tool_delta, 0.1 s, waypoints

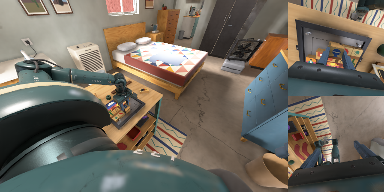R 374 253 33, 0 100 0, 77 0 -64, 110. L -127 498 416, 0 100 -1, -63 -1 -77, 39. Base. Head 39 44. Camera 572, 0 69 72, 100 0 0

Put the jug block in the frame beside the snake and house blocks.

R499500500500500500500 L500501499500500498490 B547500499 E497500
